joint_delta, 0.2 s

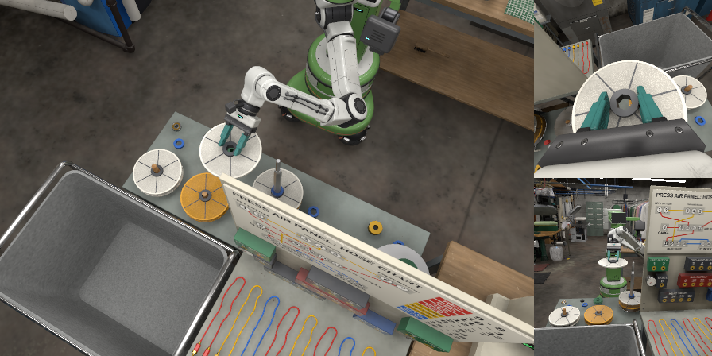R joints -36 77 55 105 -44 -90 139, 942 -96 425, 78 -11 -62, -14 -99 0, 49. Torso joints 384. Base. Camera 1382 263 1548, -33 -17 -93, -44 90 -1

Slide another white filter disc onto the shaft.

R440503472518454497540490 B500500500
